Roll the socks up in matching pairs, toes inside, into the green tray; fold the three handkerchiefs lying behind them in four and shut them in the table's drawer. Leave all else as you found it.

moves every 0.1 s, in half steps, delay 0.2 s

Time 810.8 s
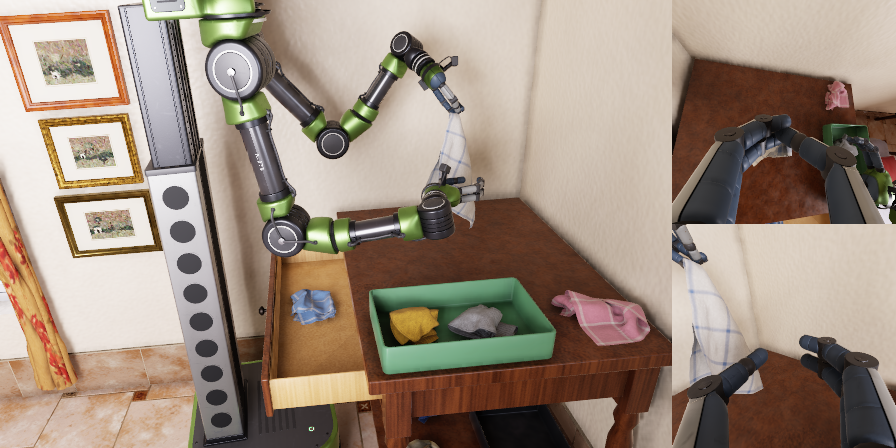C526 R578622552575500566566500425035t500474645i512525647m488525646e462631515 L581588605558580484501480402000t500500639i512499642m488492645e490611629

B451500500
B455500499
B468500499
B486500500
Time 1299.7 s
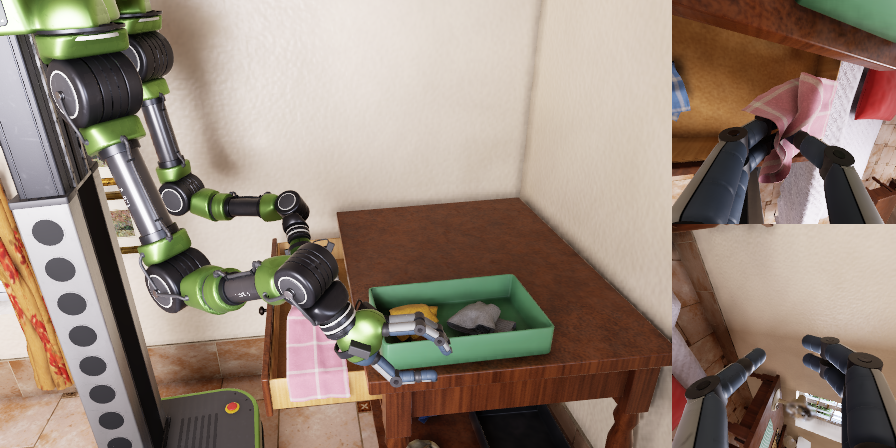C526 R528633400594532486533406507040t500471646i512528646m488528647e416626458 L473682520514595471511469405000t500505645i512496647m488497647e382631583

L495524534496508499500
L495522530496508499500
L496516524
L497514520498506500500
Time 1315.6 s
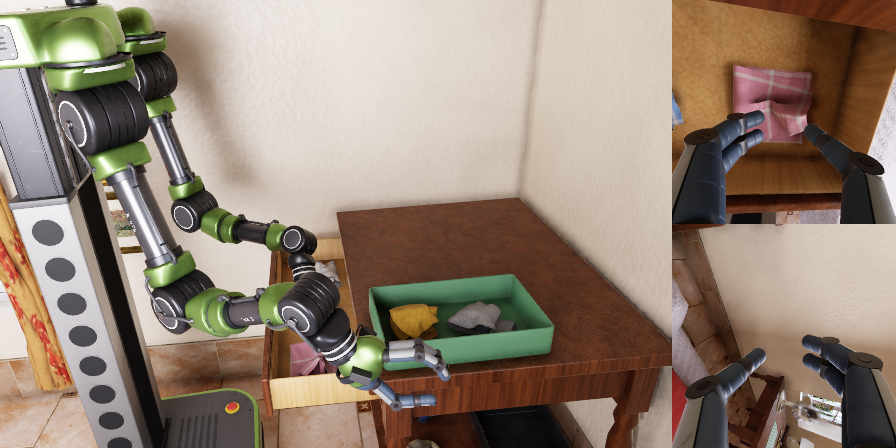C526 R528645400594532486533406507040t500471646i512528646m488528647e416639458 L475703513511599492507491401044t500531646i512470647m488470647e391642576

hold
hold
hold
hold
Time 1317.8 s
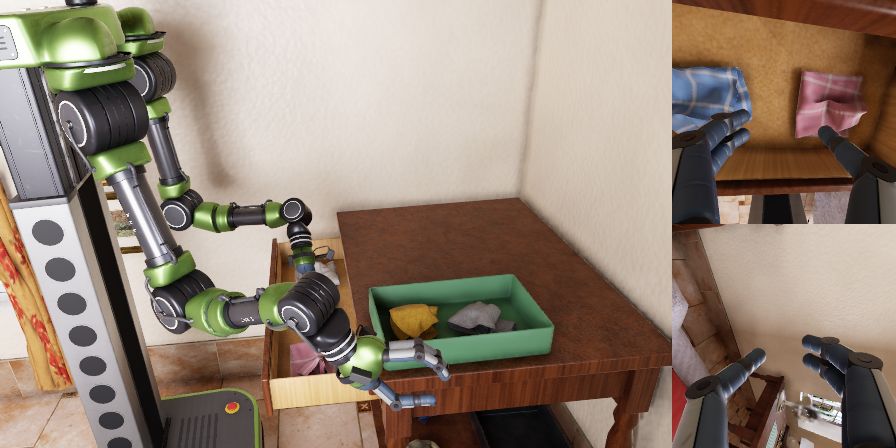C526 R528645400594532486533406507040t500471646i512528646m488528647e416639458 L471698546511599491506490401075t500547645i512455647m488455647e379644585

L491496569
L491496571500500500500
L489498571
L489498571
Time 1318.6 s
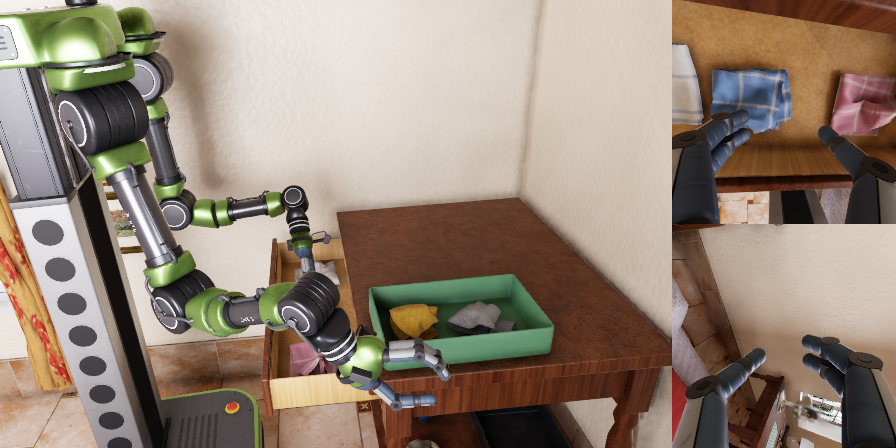C526 R528645400594532486533406507040t500471646i512528646m488528647e416639458 L469698567511599490506490401075t500547645i512455647m488455647e375644586

L493498543
L495498536
L496498524500500500500
hold
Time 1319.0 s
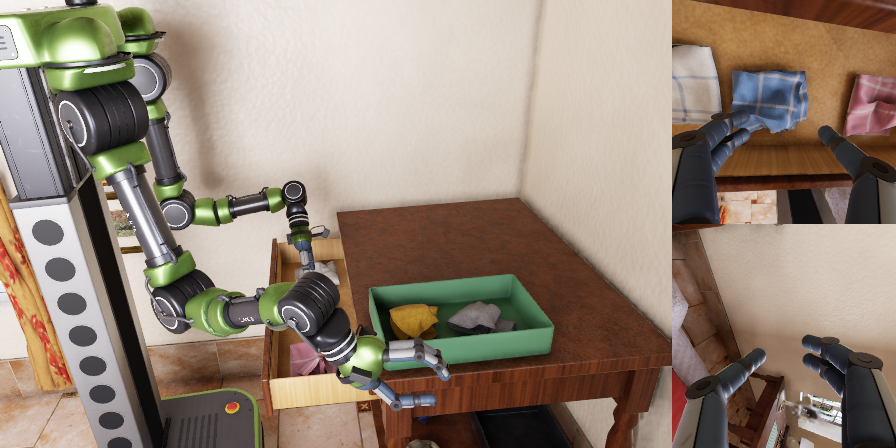C526 R528645400594532486533406507040t500471646i512528646m488528647e416639458 L468697576511599490506489401075t500547645i512455647m488455647e375644586

hold
hold
hold
L495504503t500495500i500505500m500505500
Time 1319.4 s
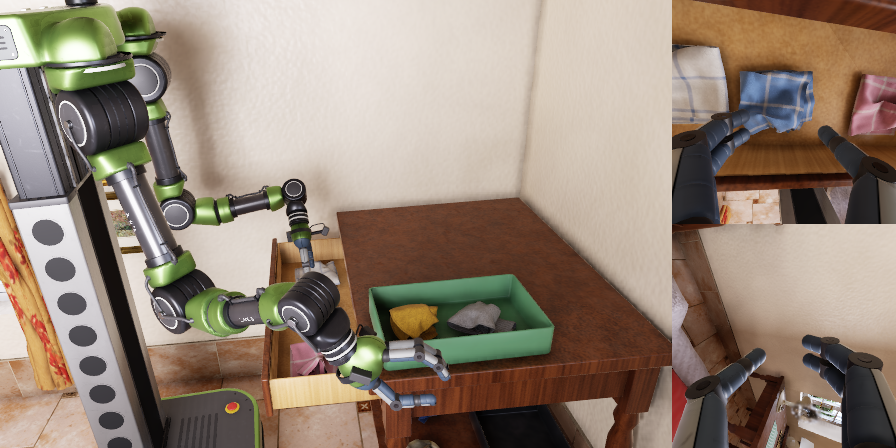C526 R528645400594532486533406507040t500471646i512528646m488528647e416639458 L468697579511599490506489401075t500547645i512455647m488455647e375644587

L493508503502500502500
L489514504504500503500t500494500m500505500
L487518506506500503500t500499500i500501500m500501500
L485524506505500505500t500491499i500507499m500507499
L483526507505498505500t500498500i500503500m500503500
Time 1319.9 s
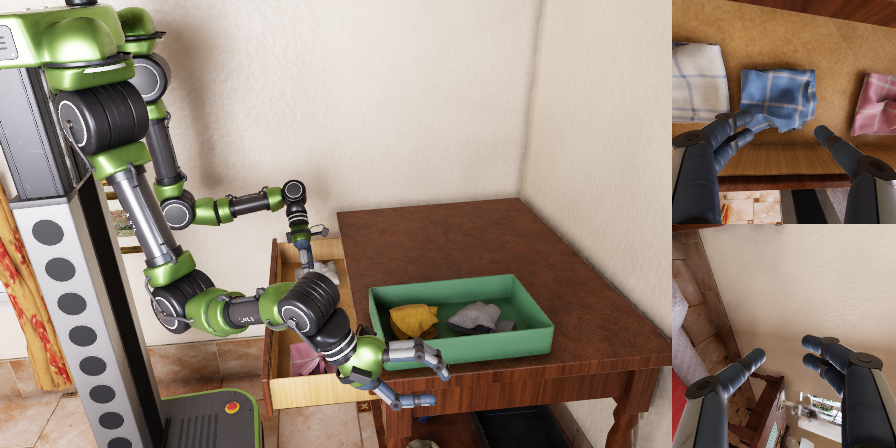C526 R528645400594532486533406507040t500471646i512528646m488528647e416639458 L467699579510599491506491401065t500541645i512459647m488459647e375644587

L483528505505498505500t500491499i500506499m500506499
L483530505507498505500t500502500i500499500m500499500
L485530506507500505500
L485530504507500505500t500504501
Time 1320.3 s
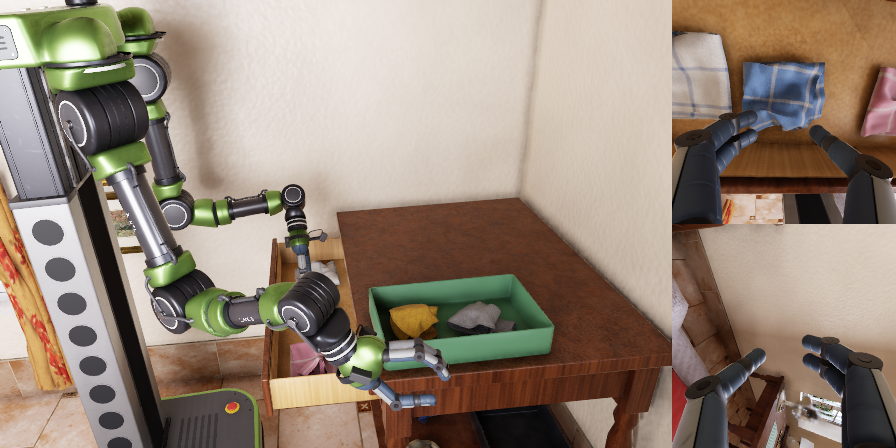C526 R528645400594532486533406507040t500471646i512528646m488528647e416639458 L465703580508600494507494400054t500535645i512464646m488464646e374644586

L485530504507500505500
L485530504t500500501i500501500m500501500
L488532502506500503500t500499500
L488532502
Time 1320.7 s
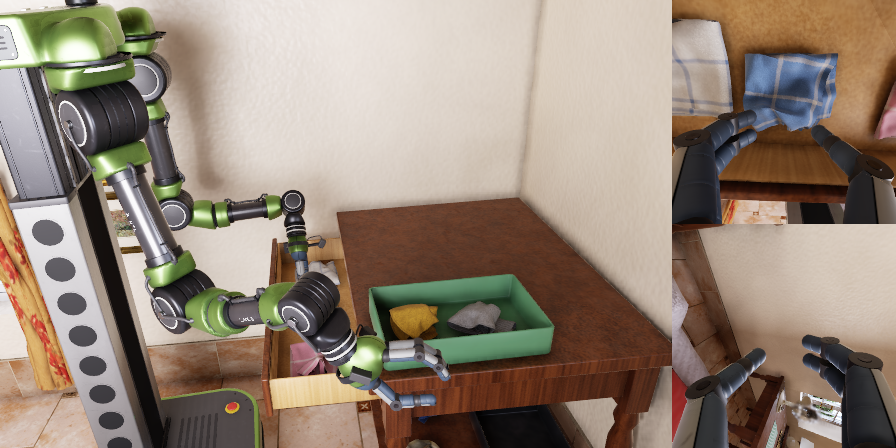C526 R528645400594532486533406507040t500471646i512528646m488528647e416639458 L463708581505600498507498400060t500539645i512462646m488462646e374644586

L490532502
L490532502
L491530503
L492528501
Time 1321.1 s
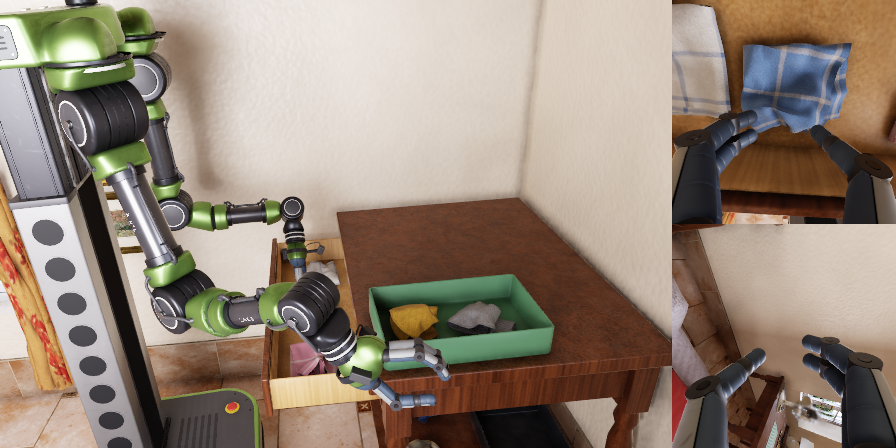C526 R528645400594532486533406507040t500471646i512528646m488528647e416639458 L461713581503600500507500400058t500538645i512463646m488463646e373644586

L492524501
L494520501
hold
hold
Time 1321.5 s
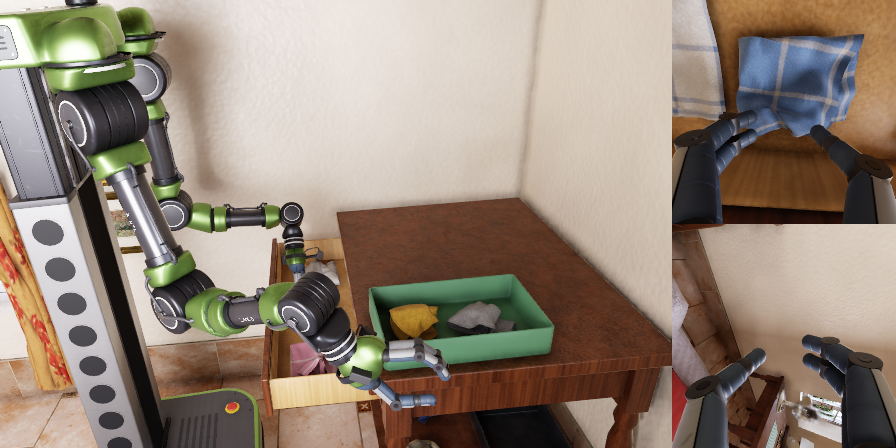C526 R528645400594532486533406507040t500471646i512528646m488528647e416639458 L460717581504600500507500400058t500538645i512463646m488463646e373644586

hold
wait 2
L498504500
L498508500
L498510500
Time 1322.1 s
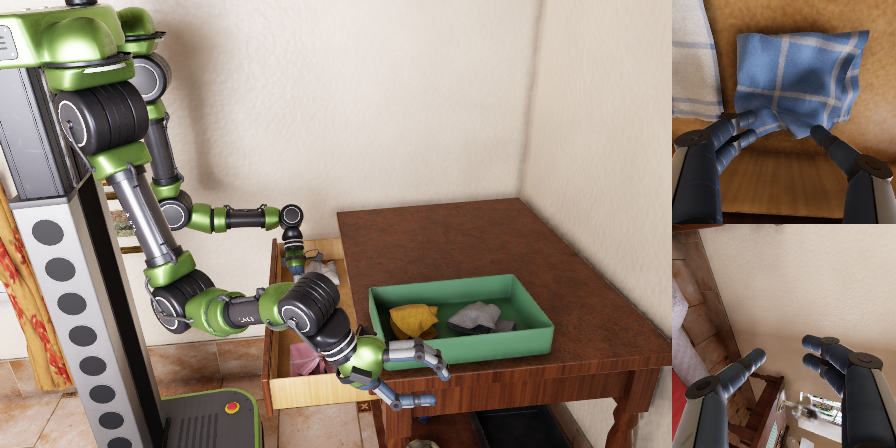C526 R528645400594532486533406507040t500471646i512528646m488528647e416639458 L460718581504600500507500400058t500538645i512463646m488463646e373644586

L500510502
L500512502
L500512502
L498512500
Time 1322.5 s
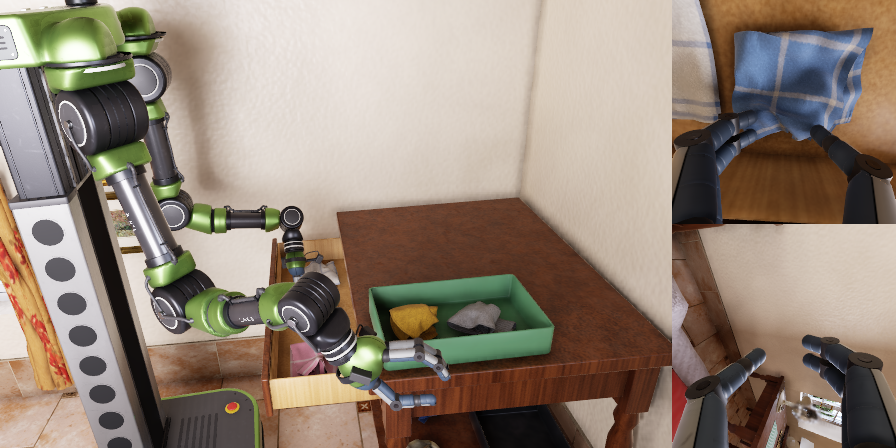C526 R528645400594532486533406507040t500471646i512528646m488528647e416639458 L460720581504600500507500400058t500538645i512463646m488463646e373644586

L498512500
L498512500
L498512502
L498512502
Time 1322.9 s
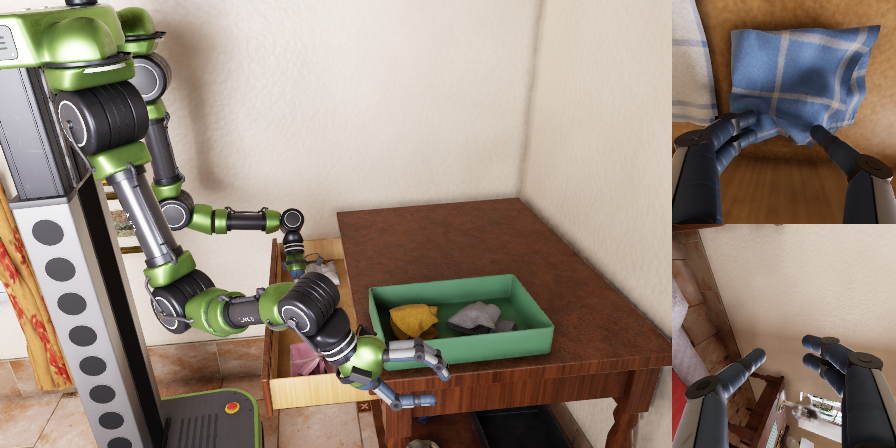C526 R528645400594532486533406507040t500471646i512528646m488528647e416639458 L460722581503600500507500400058t500538645i512463646m488463646e374644586

L498512502
L498510502
L498508500
L498506500
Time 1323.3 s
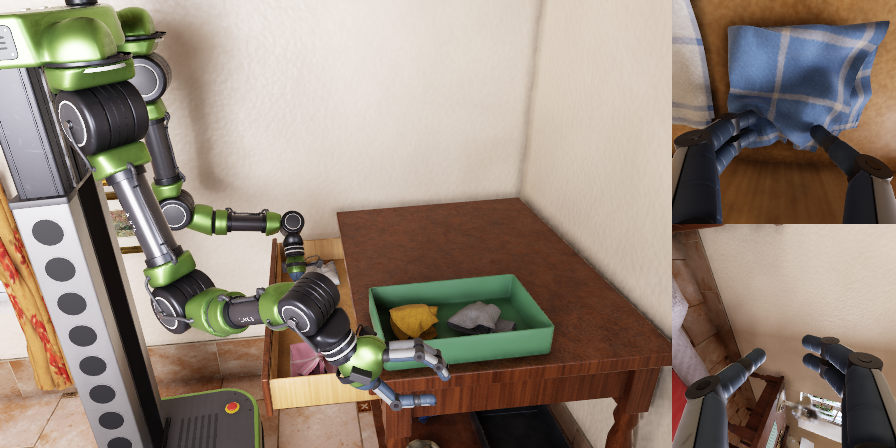C526 R528645400594532486533406507040t500471646i512528646m488528647e416639458 L460724581504600500507500400058t500538645i512463646m488463646e374644586

L498506500
L500506502
L500506502
L500506502
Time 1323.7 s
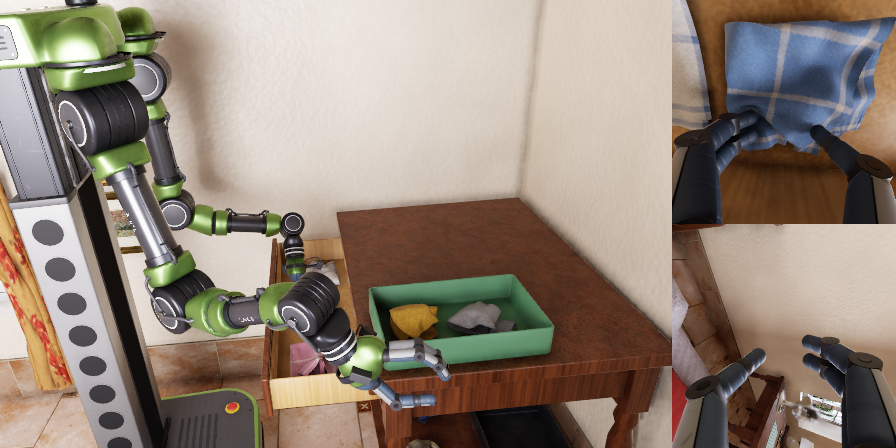C526 R528645400594532486533406507040t500471646i512528646m488528647e416639458 L459725581504600500507500400058t500538645i512463646m488463646e374644586

L498506502
L498506500
hold
L500504500
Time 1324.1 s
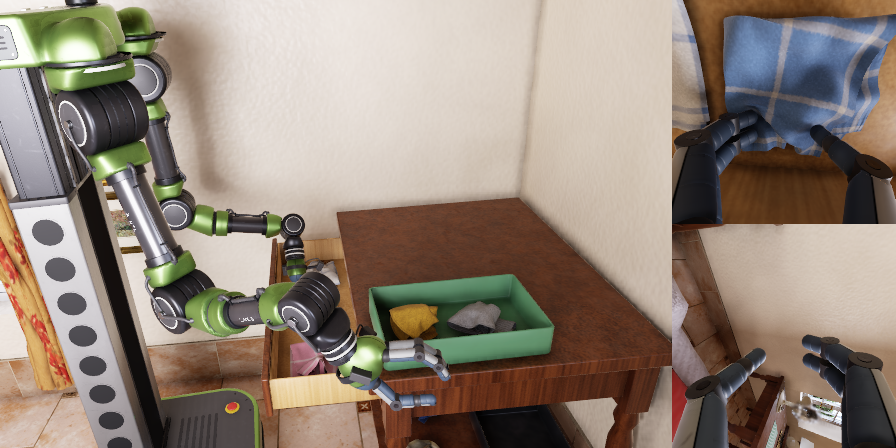C526 R528645400594532486533406507040t500471646i512528646m488528647e416639458 L459726581503600500507500400058t500538645i512463646m488463646e375644586

L500506502
L500506502
L498508502
L498500502m500499501
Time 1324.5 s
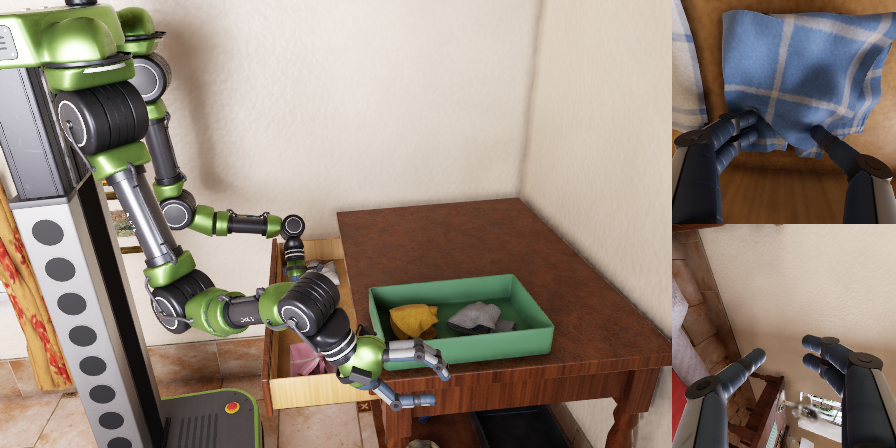C526 R528645400594532486533406507040t500471646i512528646m488528647e416639458 L460727581504600500507500400057t500538645i512463646m488463646e375644586

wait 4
L498500500
hold
hold
L498502502t500502500i500498500m500497500
L498502500t500503500m500496500
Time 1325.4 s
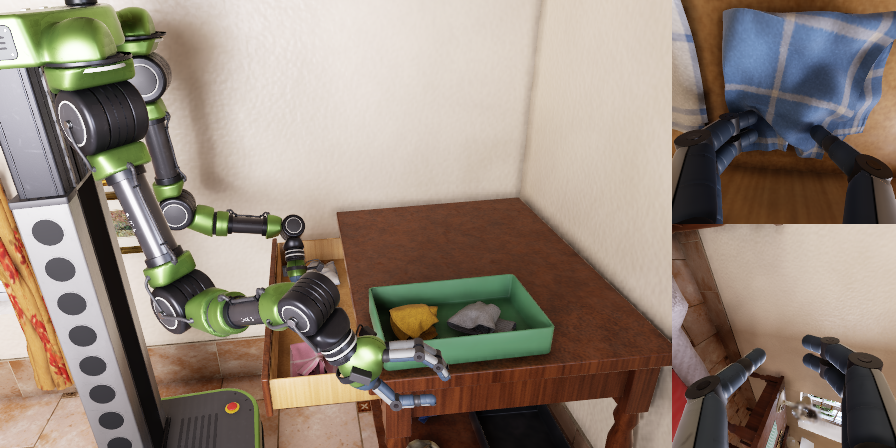C526 R528645400594532486533406507040t500471646i512528646m488528647e416639458 L460727581504600500507500400057t500538645i512463646m488463647e375644586

L498502498
L499502496t500505500i500497500m500494500
L499502496t500504501i500498501
L499502496t500507500i500496500m500493500
L499500494t500505500i500498500
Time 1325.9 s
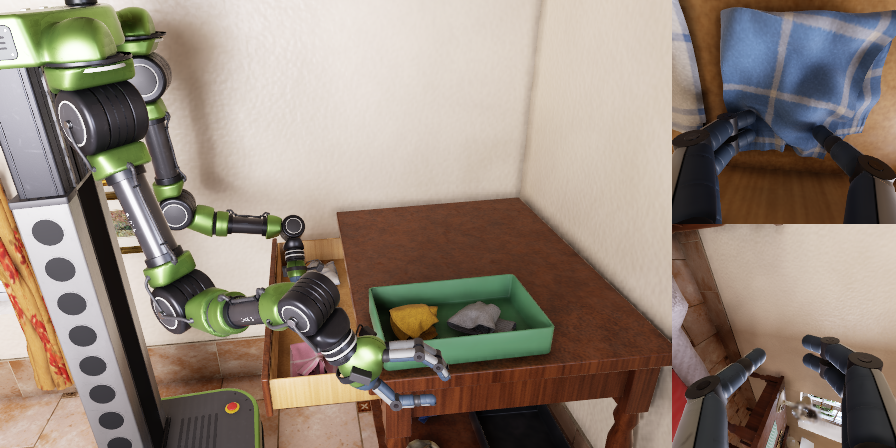C526 R528645400594532486533406507040t500471646i512528646m488528647e416639458 L460727581504600501507500400064t500541645i512461646m488460646e375644586

L499502494t500507500i500495500m500492500
L499502494m500493500
L499502494t500506500i500495500m500492500
L499502494t500506500i500494500m500493500
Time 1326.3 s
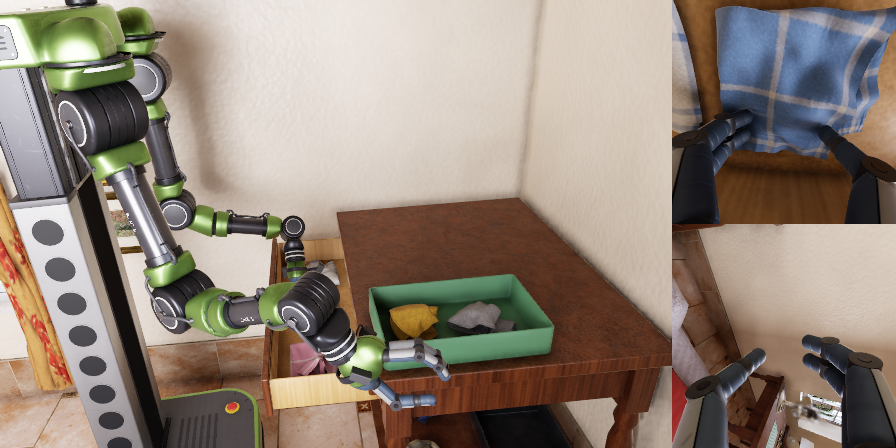C526 R528645400594532486533406507040t500471646i512528646m488528647e416639458 L460727580504600501507500400075t500548646i512457647m488454646e375644586

L499502494t500506500i500493500m500494500
L499502494t500507500i500492500m500494500
Lt500506499
L499502494t500507499i500495500m500495500
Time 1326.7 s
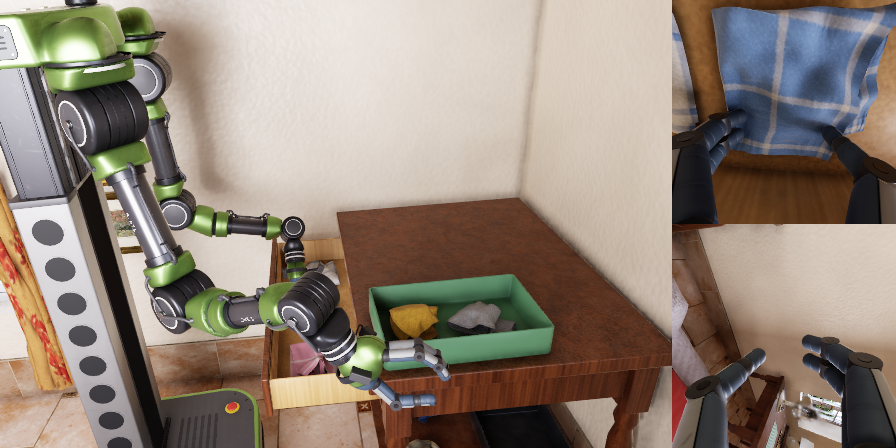C526 R528645400594532486533406507040t500471646i512528646m488528647e416639458 L460727579504600500507500400085t500552646i512451647m488448646e375644586

hold
L499502494i500495499
Li500495499m500497500
Lt500507499m500498500
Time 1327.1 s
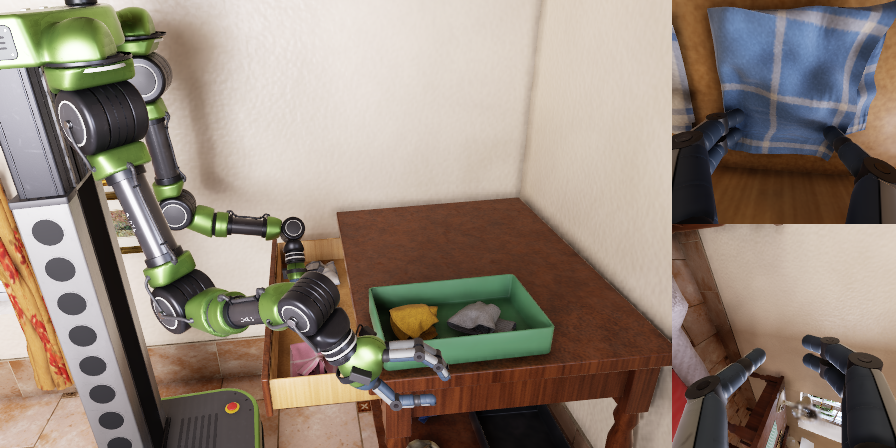C526 R528645400594532486533406507040t500471646i512528646m488528647e416639458 L460727578504600501507500400089t500553646i512449647m488445647e375644586

Li500495499
Lm500499500
hold
Li500495500
Lm500499500
hold
Li500495500m500500499
L498498502
L498494500
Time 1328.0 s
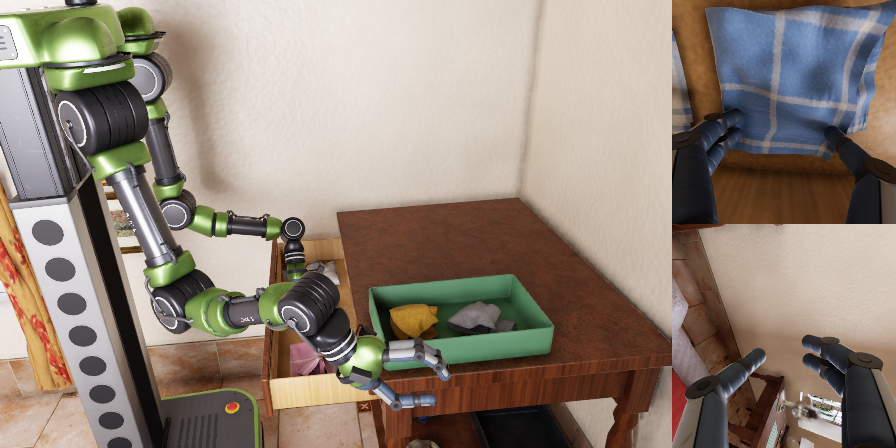C526 R528645400594532486533406507040t500471646i512528646m488528647e416639458 L460727577504600501507500400089t500554646i512448647m488446647e375644586

L498490500m500499500
L498482500t500504499
L498472500t500496501i500502500m500504501
L498464502t500486502i500510501m500510501
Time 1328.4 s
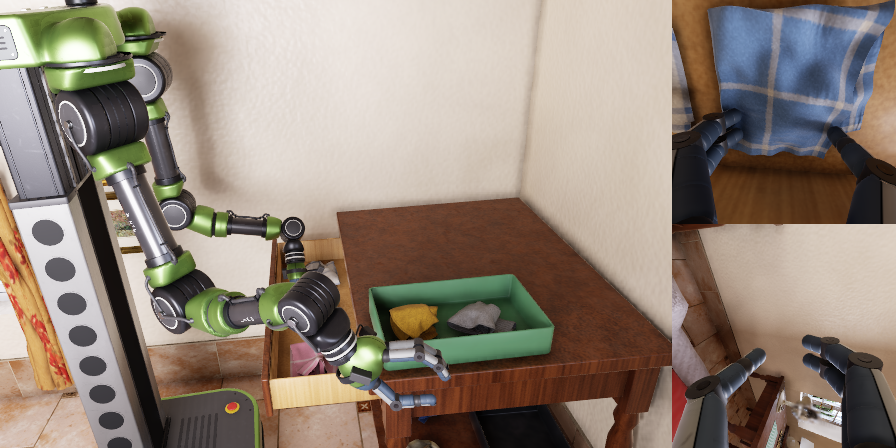C526 R528645400594532486533406507040t500471646i512528646m488528647e416639458 L460727577503600500507500400096t500558645i512445647m488447646e375644586

L498460502t500496500i500502500m500501500
L500458502498498500500t500494500i500505500m500505500
L502456500t500503500i500498500m500495500
L502456500t500502500i500499500
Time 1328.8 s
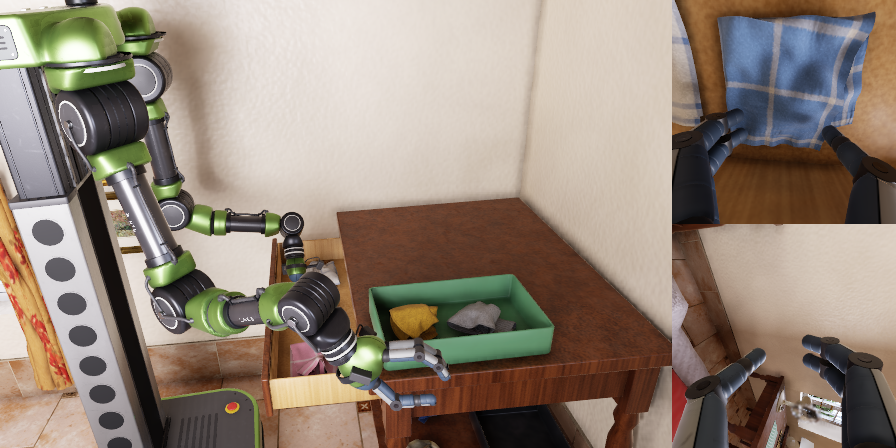C526 R528645400594532486533406507040t500471646i512528646m488528647e416639458 L460722577504600500507500400083t500550646i512449647m488452647e373644586

L504456501500500498500
L506456501
L508458501
L510458502500500498500
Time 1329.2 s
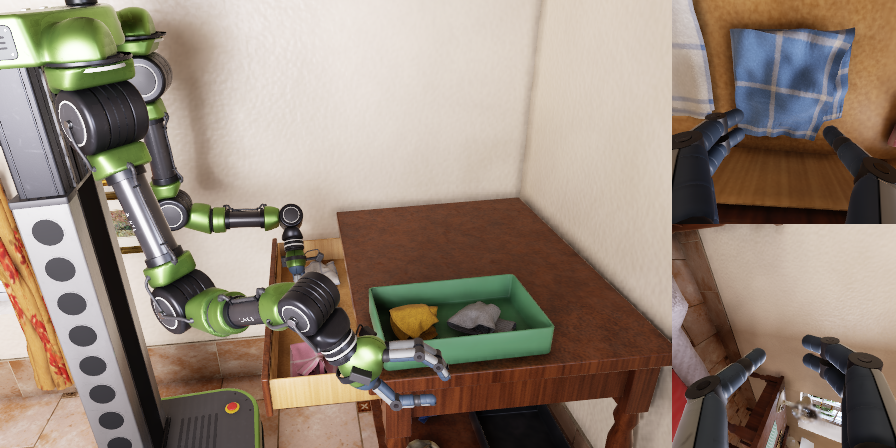C526 R528645400594532486533406507040t500471646i512528646m488528647e416639458 L460716577504600500508499400088t500553646i512448647m488448647e372644586

L512458500
L514458500
L514458500500500498500
L514458500
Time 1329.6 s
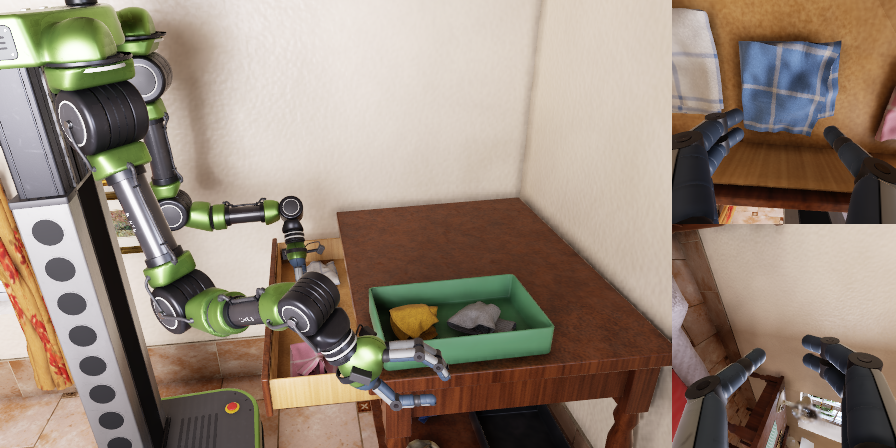C526 R528645400594532486533406507040t500471646i512528646m488528647e416639458 L462709577505600500508500400088t500553646i512448647m488448647e372644586

L514462500
L512468502
L510474502498500498500
L506482501
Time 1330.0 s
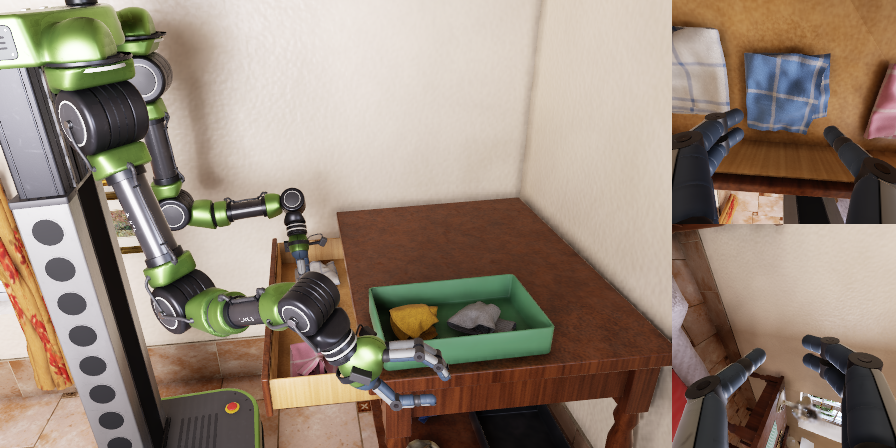C526 R528645400594532486533406507040t500471646i512528646m488528647e416639458 L464703577506600500508500400088t500553646i512448647m488448647e374644586

hold
hold
hold
hold
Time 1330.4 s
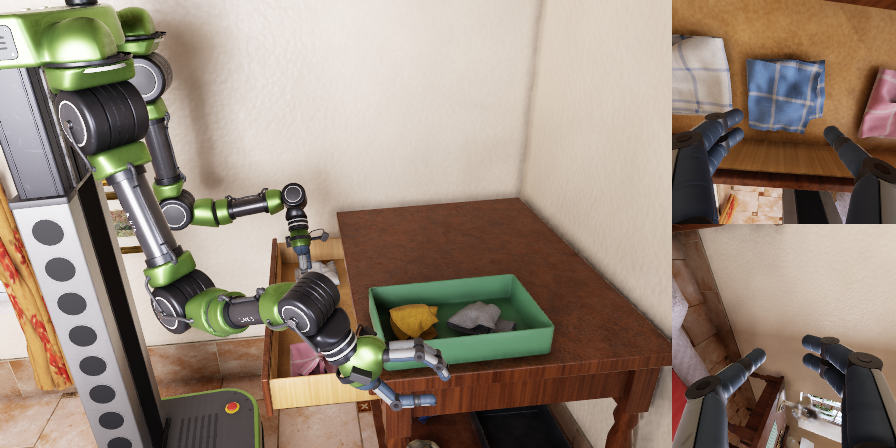C526 R528645400594532486533406507040t500471646i512528646m488528647e416639458 L466700577507600500508499400088t500553646i512448647m488448647e375644586

L498502500504500501500t500501500i500499500
L498506498506500501500
L497510493510500502500
L496514489514500502500
L496516487516500500500
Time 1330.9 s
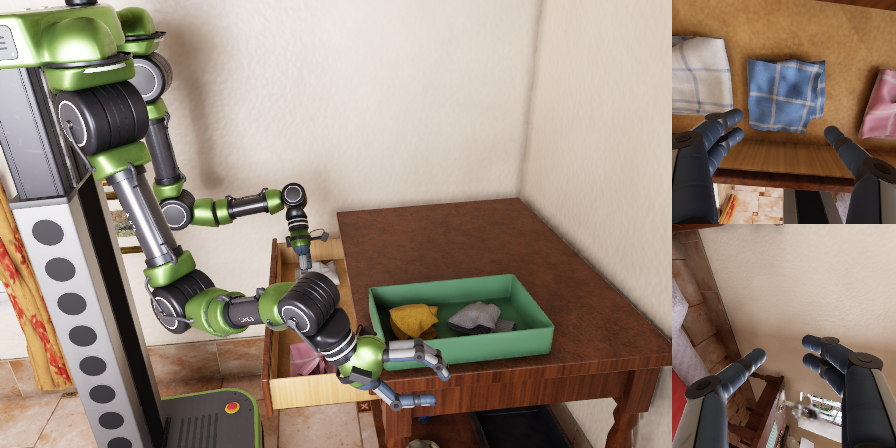C526 R528645400594532486533406507040t500471646i512528646m488528647e416639458 L466700577506600501508501400089t500554646i512448647m488448647e375644586

L496518487518500501500
L496518487518500501500
L496518487518498503500
L496518487518498503500
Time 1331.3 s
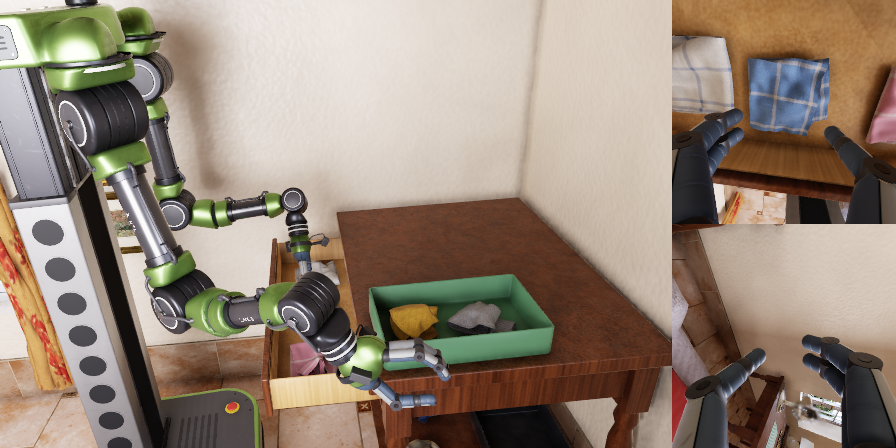C526 R528645400594532486533406507040t500471646i512528646m488528647e416639458 L466702575506599509508508401089t500554646i512448647m488448647e375644586

L496520487518498503500
L496520487518500501500
L498520488518500501500
L498520490518500501500
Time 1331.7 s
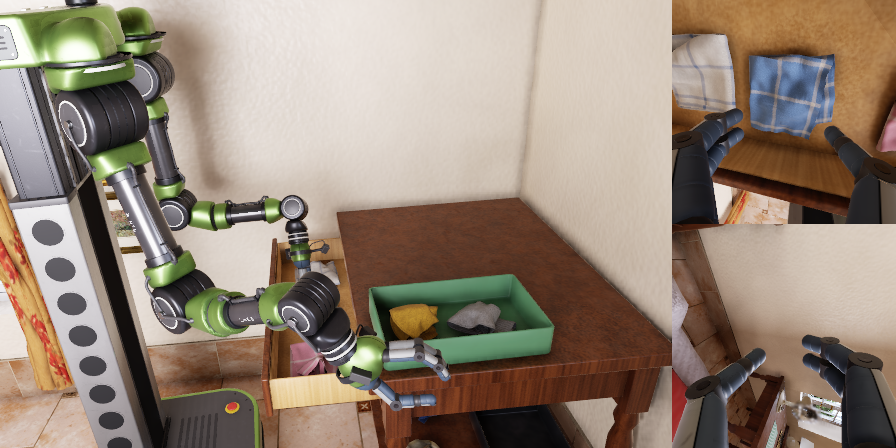C526 R528645400594532486533406507040t500471646i512528646m488528647e416639458 L465705573504598519508518402089t500554646i512447647m488448647e375644586

L498520490518500503500
L498522490516500502500
L498522490514500502500
L498522490514498502500
